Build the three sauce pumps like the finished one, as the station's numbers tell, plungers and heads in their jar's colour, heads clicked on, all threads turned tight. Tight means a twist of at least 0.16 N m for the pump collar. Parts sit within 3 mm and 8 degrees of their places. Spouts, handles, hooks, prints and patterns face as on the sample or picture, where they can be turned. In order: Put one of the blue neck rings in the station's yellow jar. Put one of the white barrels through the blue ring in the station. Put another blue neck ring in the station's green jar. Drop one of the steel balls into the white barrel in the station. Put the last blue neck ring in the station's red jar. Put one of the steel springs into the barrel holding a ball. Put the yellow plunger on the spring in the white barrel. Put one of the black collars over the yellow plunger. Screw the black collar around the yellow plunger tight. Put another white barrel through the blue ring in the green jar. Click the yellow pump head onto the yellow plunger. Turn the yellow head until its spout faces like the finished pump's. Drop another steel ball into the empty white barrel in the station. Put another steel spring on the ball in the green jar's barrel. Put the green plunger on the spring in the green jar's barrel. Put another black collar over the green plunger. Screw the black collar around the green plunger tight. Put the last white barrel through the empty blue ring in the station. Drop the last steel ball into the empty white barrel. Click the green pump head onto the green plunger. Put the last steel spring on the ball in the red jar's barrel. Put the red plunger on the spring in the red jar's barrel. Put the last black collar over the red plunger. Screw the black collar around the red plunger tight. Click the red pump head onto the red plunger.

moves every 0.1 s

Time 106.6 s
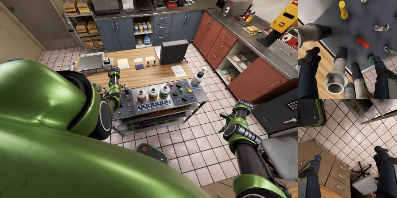C560 R654710309500600500548500588126t500425646i512574647m488574647e606623266 L419709392500600500452500412126t500575645i512426647m488426647e445638324

R499499498t500501500i500499500m500499500 L500499499t500499500i500501500m500501500
R503496501502502498500t500509500i500491500m500491500 L499495502503499501500t500491500i500509500m500509500
R508493506504505496500t500512500i500488500m500488500 L498490507507498503500t500488500i500512500m500512500
R515487511507510493500t500511500i500489500m500489500 L497482512513497505500t500489500i500511500m500511500
R521482516510513491500t500510499i500490499m500490499 L496475516518496507500t500489500i500511500m500511500
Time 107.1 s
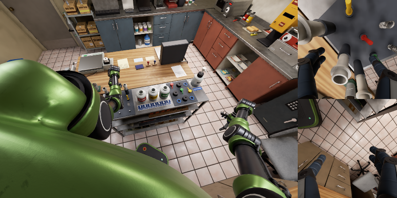C560 R657707312505600504554493584107t500437646i512561647m488561647e606624266 L418706395496600509454506411108t500563646i512438647m488438647e446639321

R524478518512516490500t500511500i500489500m500489500 L496468517521494508500t500489500i500511500m500511500
R524477517512518491500t500511500i500489500m500489500 L496461517522493508500t500489500i500511500m500511500
R520478514511520492500t500512500i500488500m500488500 L500460513521491506500t500489500i500511500m500511500
R517479511510521494500t500511500i500489500m500489500 L506462508520489504500t500489500i500511500m500511500
R512481507509522495500t500511500i500489500m500489500 L512467502520487502500t500489500i500511500m500511500
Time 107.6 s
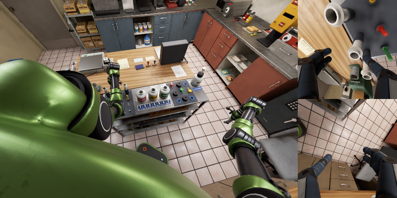C560 R667699319520597516572474564073t500454646i512545647m488545647e606626263 L418691402484592537464529412075t500547646i512455647m488455647e448645313

R509483504508523497500t500511500i500488500m500488500 L514471499520486500500t500489500i500511500m500511500
R506486501507523498500t500504500i500497500m500497500 L516476496519484498500t500489500i500512500m500512500
R503488498506523500500t500517497i500487498m500487498 L518482496517483496500t500488500i500512500m500512500
R501490496505523501500t500502500i500499500m500499500 L520487495516482494500t500495500i500503500m500503500
R498492494505524502500t500516497i500487498m500487498 L520491494514482493500t500488497i500509498m500509498
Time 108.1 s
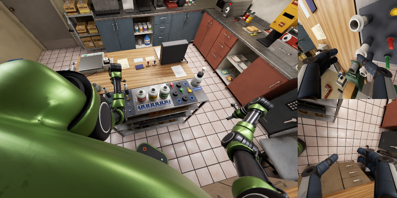C560 R669693320528595517589468534048t500468645i512533646m488533646e604629259 L425682401476580555486553416047t500532646i512468647m488468647e452650304

R496494492504524502500t500497501i500501501m500501501 L519495494513482491500t500495500i500505500m500505500
R494494490504524503500 L519499495511481490500t500488497i500509498m500509498
R493494489503524504500i500504501m500504501 L518502495509481488500t500478492i500518495m500518495
R491495487503523504500 L517503495507480488500t500502500i500500501m500500501
R489495485503523505500 L516503496506480487500t500508503i500496502m500496502
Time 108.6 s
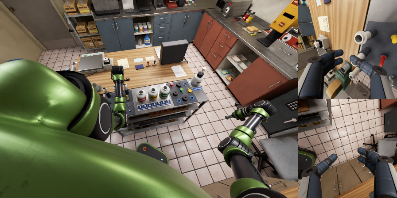C560 R666691315528595511596472500050t500466646i512533647m488533647e601634254 L433682400472576558518564425020t500518642i512480645m488480645e454652298

R488495484502523505500 L516503497505480487500
R487495482502523506500 L515503498504480486500t500506502
R486494481502523506500 L515502499503480486500
R485494480502524506500 L514501500502480486500
R484494479501523506500 L513499501501480486500
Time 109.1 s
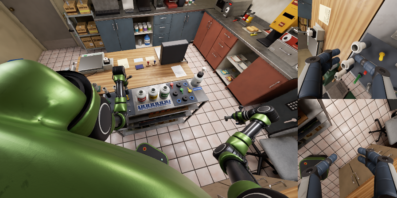C560 R661689308523597505592480466050t500466646i512533647m488533647e596641247 L439683399470579554551561439036t500527646i512474647m488474647e454652297

R484494479501523507500 L513498501500480486500
R484493478501523507500 L513497501499481486500
R483493477501523507500 L514496500498481486500
R482493476501523507500 L514494499497481485500
R481493476501523507500 L515493497496481485500
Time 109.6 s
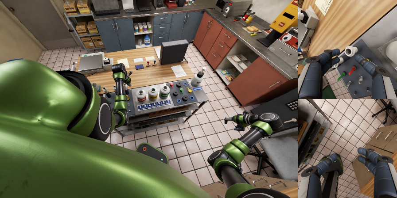C560 R654687300515599501579488440050t500466646i512533647m488533647e590646240 L445682400472585544575548454036t500527646i512474647m488474647e454651300

R481492476502523507500 L516493495495481485500
R481492476502523507500 L517493493494481486500
R481492476502523508500 L519493492494481486500
R482492477501522508500 L520494489493481486500
R484493480501519507500 L521495487492482486500
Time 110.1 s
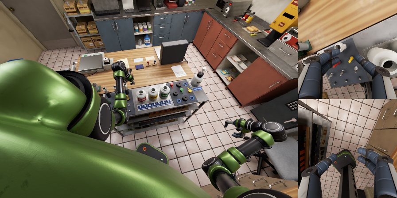C560 R646683289503600500553498415050t500466646i512533647m488533647e583651232 L453680397482594529594525477036t500527646i512474647m488474647e454650303

R488494485501514505500 L521497484491482486500
R492497491 L522498481490482487500
L522501478489482488500
L522505475488482489500
L521507474488484490500
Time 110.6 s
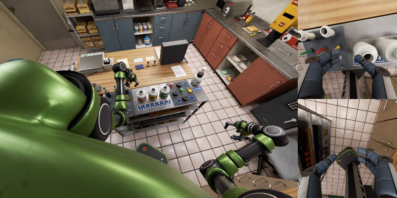C560 R643682287500600500545500411050t500466646i512533647m488533647e580653230 L463680388494599510600506500036t500527646i512474647m488474647e455651301

L519508475488486491500
L514506481491490494500
L508503489
L503501495
L500500498499499499500
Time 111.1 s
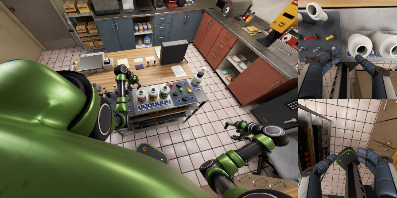C560 R643682287500600500545500411050t500466646i512533647m488533647e580653230 L468682382499600500599501511036t500527646i512474647m488474647e455652298

hold
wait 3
R500499498
L499499498
R499499498
hold
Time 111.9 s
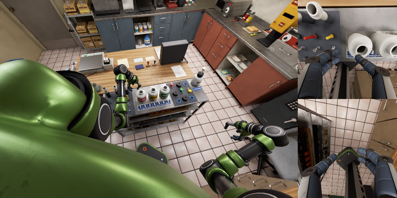C560 R643682287500600500545500411050t500466646i512533647m488533647e580653230 L468682382500600500599500512036t500527646i512474647m488474647e455652297

hold
hold
R500499499
B502499503
B506496512
B511491525
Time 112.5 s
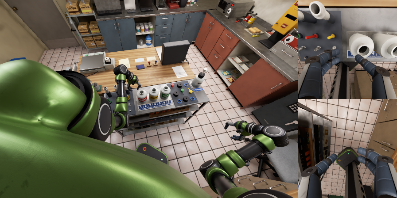C560 R644682287500600501545500411050t500466646i512533647m488533647e580653230 L468682382500600500599500512036t500527646i512474647m488474647e456653298

B517487537
B522483548
B527480557
B530478565
B533477571
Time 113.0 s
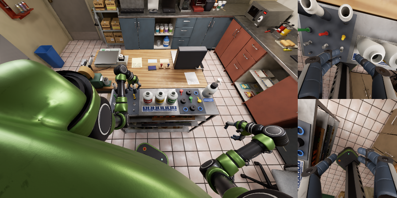C560 R643682287500600500545500411050t500466646i512533647m488533647e578653227 L468682382500600500599500512036t500527646i512474647m488474647e455652298

B535476575
B536475577
B536475576
B535475574
L499499499 B533477569
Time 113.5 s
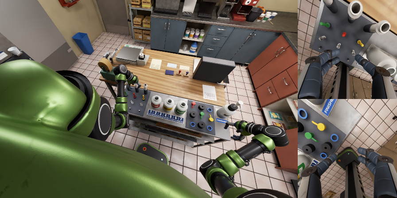C560 R643682287500600500545500411050t500466646i512533647m488533647e578653227 L467682382500600500599500512036t500527646i512474647m488474647e455652298

B529479563
B525482555
B520485545
B515489534
B510492522
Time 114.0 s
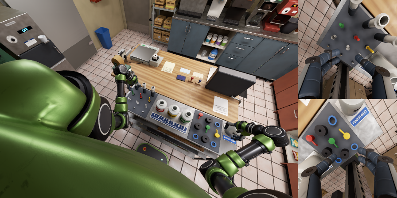C560 R643682286500600500545500411050t500466646i512533647m488533647e578653228 L467682381500600500599500512036t500527646i512474647m488474647e454653297

hold
hold
hold
hold
hold
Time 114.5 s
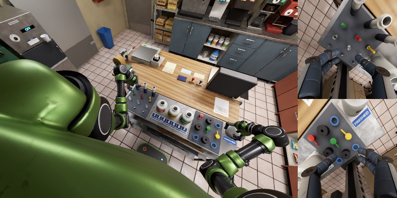C560 R643682286500600500545500411050t500466646i512533647m488533647e580653230 L468682382500600500599500512036t500527646i512474647m488474647e456653298

hold
hold
hold
hold
hold
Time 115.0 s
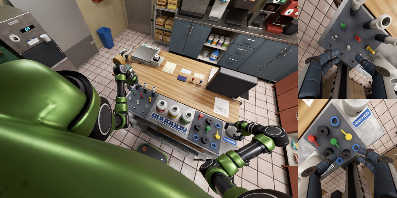C560 R643682286500600500545500411050t500466646i512533647m488533647e580653229 L468682382500600500599500512036t500527646i512474647m488474647e455652297

R493501499500501500500 L505497501
R485506499500503500500 L512495504
R471516500499505500500 L527494509500500501500
R461524499499507500500 L541494513500500502500
R458527499499508500500 L554495517500500502500
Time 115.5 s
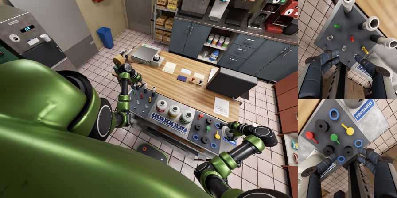C560 R634688287500600499540499408050t500466646i512533647m488533647e573655227 L477681385499600499599502512036t500527646i512474647m488474647e457652300

R463526499500507499500 L561497520500500502500
R467523499500506499500 L565499521500500502500
R469523499500506500500 L566500521500500502500
R470522499499506500500 L563501520500500502500
R470523499499506500500 L556503517501501502500
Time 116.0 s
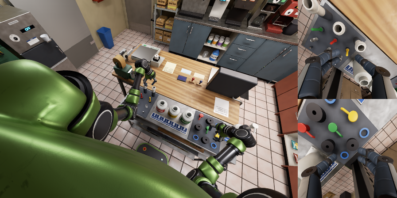C560 R620698287501600498531498405050t500466646i512533647m488533647e559657219 L504681394495600498599505512036t500527646i512474647m488474647e467646311

R471523499500506500500 L541506512
R469524499500506500500 L525508506
R464528498500507500500 L511506502
R460533498499508500500
R466531499500507500500 L500500499500500500500
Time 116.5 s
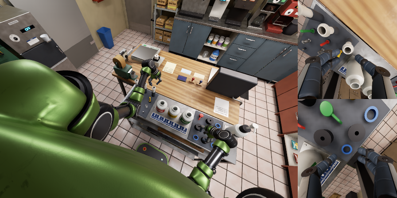C560 R606710286500600497521497402050t500466646i512533647m488533647e549657210 L513683397494600500599506511036t500527646i512474647m488474647e472644314

R478525499
R489515499500502500500
L500500500
R499503499
hold
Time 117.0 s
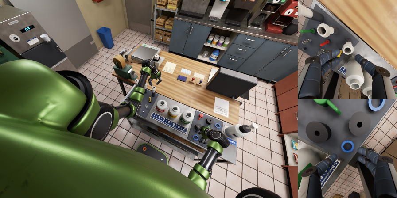C560 R602715286500600497518497402050t500466646i512533647m488533647e547657207 L513684397494600499599506511036t500527646i512474647m488474647e472643315

hold
hold
hold
R500499499
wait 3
R500504499500501500500 L500506498
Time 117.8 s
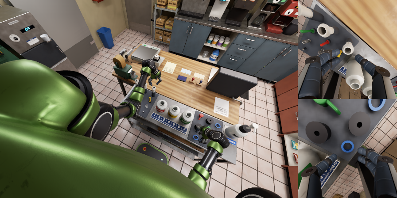C560 R602715286500600497518497402050t500466646i512533647m488533647e547657207 L513683397494600499599506511036t500527646i512474647m488474647e472643315

R501510498 L500513498
R502519498500502500500 L499524497
R503527498 L499530498
R502530498 L499529498
R501529499 L500522499
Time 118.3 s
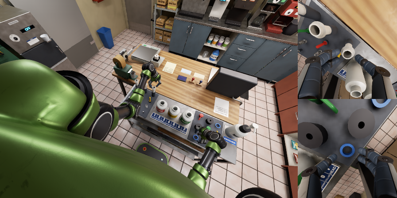C560 R603722286500600496517496401050t500466646i512533647m488533647e547657208 L513692397494600499599506511036t500527646i512474647m488474647e472644313

R500523499 L500513499
R499517499
R499510499
hold
hold
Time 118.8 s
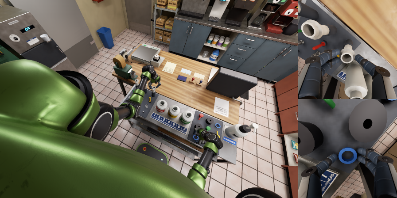C560 R603730286500600497517497401050t500466645i512533647m488533647e548657208 L513696397494600499599506511036t500527646i512474647m488474647e472644313

hold
R500501499t500504500i500495500m500495500
R500502499t500505500
Ri500495500m500495500
Rt500505500i500494500m500494500
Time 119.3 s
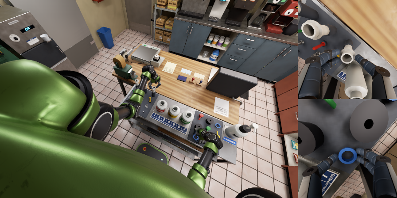C560 R603730286500600497517497401042t500469645i512529647m488529647e548657208 L513696397494600499599506511036t500527646i512474647m488474647e472644313

Rt500505500i500494500m500494500
R500501497t500505500i500494500m500494500
R500496497t500503499i500498499m500498499
R498489498t500510498i500494498m500494498
R489476500t500516495i500489496m500489496
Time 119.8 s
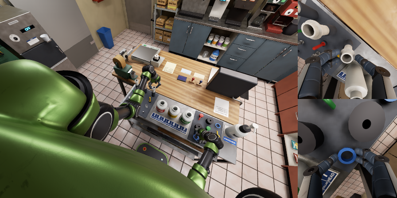C560 R603729286500600497516497401037t500471645i512525647m488526647e548657208 L513696397494600499599506511036t500527646i512474647m488474647e472644313

R478466502500499499500t500518495i500487496m500486496
R464461506500498499500t500518495i500486496m500486496
R454461510500498500500t500517495
R448463516500498501500
R447465521500498501500
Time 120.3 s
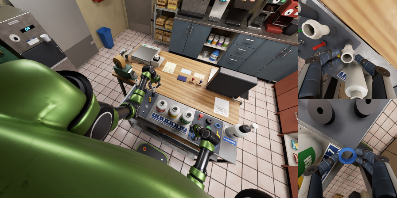C560 R587713291501600497519496402036t500472645i512525646m488525646e546656201 L513696397494600499599506511036t500527646i512474647m488474647e472645313

R448467527500497501500
R449469532
R452470536500498501500 L500499499
R455470540501498500500
R458471544501498500500
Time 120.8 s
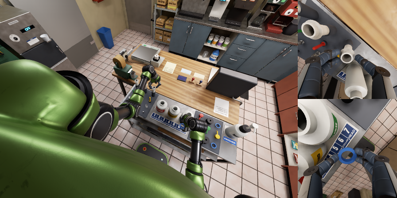C560 R566700305502600497522496403036t500472645i512525646m488525646e552657204 L513696397494600499599506511036t500527646i512474647m488474647e472644313

R462472548501497501500
R466474552500497501500
R471475554
R478479553500498500500
R484483547
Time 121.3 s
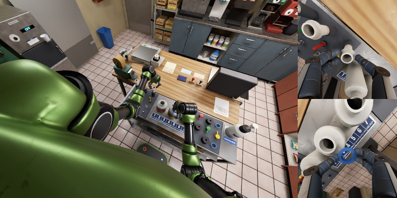C560 R554690327501600496525496403036t500472645i512525646m488525646e555657226 L513696397494600499599506511036t500527646i512474647m488474647e472645313

R490491534
R495498521501499500500
hold
R500501503
hold
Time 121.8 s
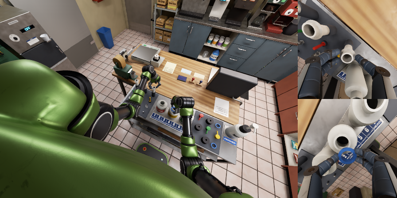C560 R552690335502600497526497404036t500472645i512525646m488525646e555655235 L513696397494600499599506511036t500527646i512474647m488474647e472645312

hold
hold
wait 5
R504501501499500504500
R509502504498500507500
R512503507498500510500
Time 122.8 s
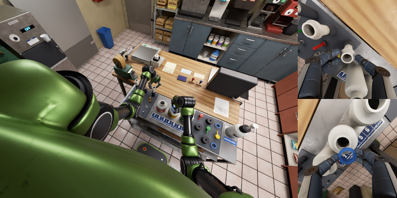C560 R553690336498600496526497404036t500472645i512525646m488525646e555655237 L513696397494600499599506511036t500527646i512474647m488474647e472645313

R513504508498500510500
R513504508498500511500
R513504507498500510500
R509505504
R505505501
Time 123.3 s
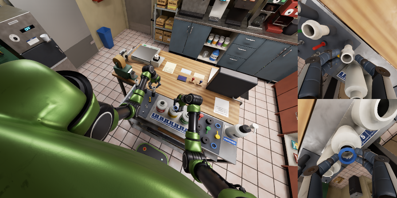C560 R558692339484598493527497404036t500472645i512525646m488525646e558653242 L513696396494600499599506511036t500527646i512474647m488474647e472645312

R502506499500500499500
R501505499501500497500
R500503499502500493500
R499502499503500490500
R497502498503500488500
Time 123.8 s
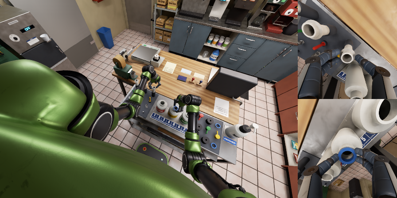C560 R558694339490599494527497404036t500472645i512525646m488525646e558654241 L513696396494600499599506511036t500527646i512474647m488474647e472645312

R497502498503500488500
R497500498502500491500
hold
hold
R500500499
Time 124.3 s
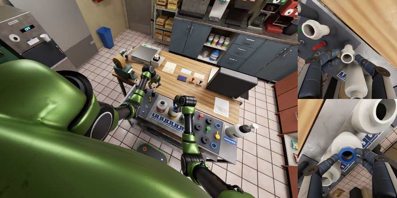C560 R558695339501600497526497404036t500472645i512525646m488525646e556654239 L513696397494600499599506511036t500527646i512474647m488474647e472645312

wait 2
Rt500508498i500493498m500493498 Lt500495500i500505500m500505500
R500501498t500499500i500499500m500499500 L500500499
Rt500498500i500502500m500502500 Lt500495500i500505500m500505500
Rt500498500i500503500m500503500 Lt500495500i500506500m500506500
Rt500497500i500504500m500504500 Lt500500499i500505500m500501500
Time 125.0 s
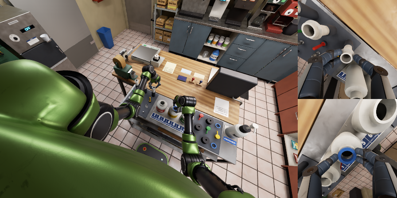C560 R558695339501600497526497404040t500469645i512527647m488527647e556654239 L513696397494600499599506511027t500523646i512479647m488478647e472644313

R500499499t500494500i500508500m500508500 L500499498t500498499i500501499m500502499
R500493499t500493500 L500494498t500493498i500505498m500506498
R501486497t500496500m500505500 L500486498t500492498i500505498
R505483487t500499500 L500471499t500492498i500505498m500506498
R510484475 L500456499t500492498i500505499m500507498
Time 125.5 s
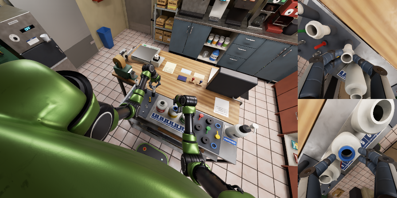C560 R558692338501600497526497404054t500463645i512534647m488534647e556654238 L513693396494600499599506511022t500520645i512482646m488480647e472644312

R519491458 L500444498i500506498m500508497
R527497447 L501438496t500491497m500509497
R534504440500501500500 L508443488t500490497i500507498m500510497
R538508440 L517451478t500489496i500508498
R541510441 L527461466
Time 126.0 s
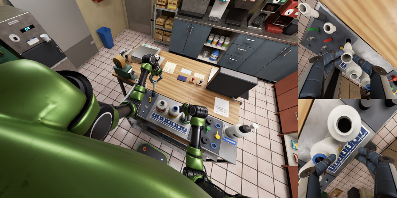C560 R569691318501600497526497403054t500463645i512534646m488535647e556657221 L515670394494600500599506511021t500519645i512483646m488481646e474643315

R543512443 L534469456t500488495i500509497m500511496
R546513446 L538475450
R548514448500501500500 L540480447t500486495i500510496m500513496
R550515451 L541483447
R552515453 L541485446t500485494i500511496m500514495
